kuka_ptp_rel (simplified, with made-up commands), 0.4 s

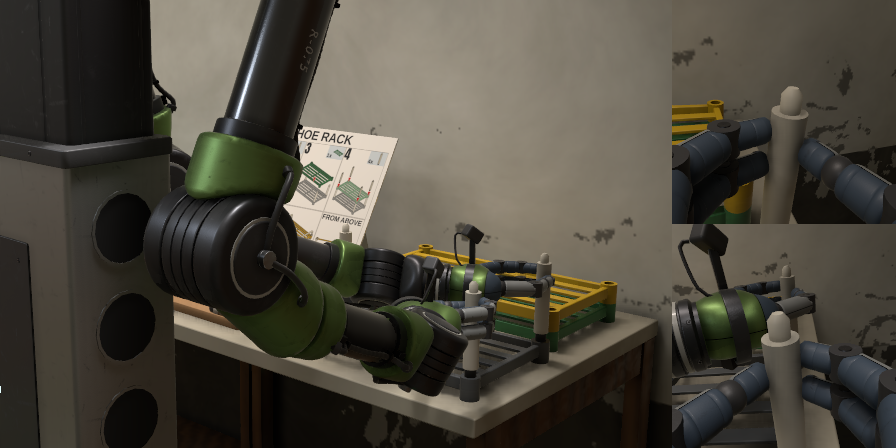R joints 0 -33 99 108 -47 -26, 424 -135 125, 99 7 -9, 7 -100 0, 14, tips 0 -16 143, 12 15 146, -12 16 145. L joints -29 9 60 116 -39 -30, 612 -125 126, 92 -39 -4, -39 -92 2, 14, tips 0 16 144, 12 -15 145, -12 -15 145. Torso joints 672. Base. Camera -681 -867 541, 73 64 -22, 66 -75 1

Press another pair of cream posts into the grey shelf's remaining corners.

R: PTP_REL {A1 0.10, A2 0.67, A3 -2.00, A4 1.09, A5 -0.50, A6 -1.67}
R: GRIP(0.0)
R: SET_thumb({thumb_x 0.0, thumb_y -0.7, thumb_z 1.6})
R: SET_index({index_x 0.0, index_y -1.3, index_z -1.7})
L: PTP_REL {A1 0.03, A2 0.90, A3 -2.85, A4 2.07, A5 -0.93, A6 -2.70}
L: GRIP(0.0)
L: SET_index({index_x 0.0, index_y 0.7, index_z -1.2})
